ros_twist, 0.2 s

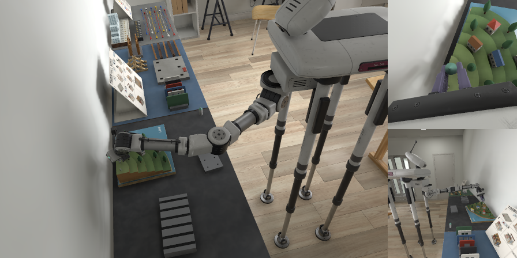R 968 103 129, 35 -46 -81, -79 -61 0, 19. Base. Camera 637 1021 1084, -2 -74 -68, -99 10 -8

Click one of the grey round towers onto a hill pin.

twist: {linear: {x: 0.002, y: -0.002, z: -0.004}, angular: {x: 0.00, y: 0.00, z: 0.00}}
gripper: {position: 0.000}
cmd_vel: {linear: {x: 0.000, y: 0.000}, angular: {z: 0.00}}
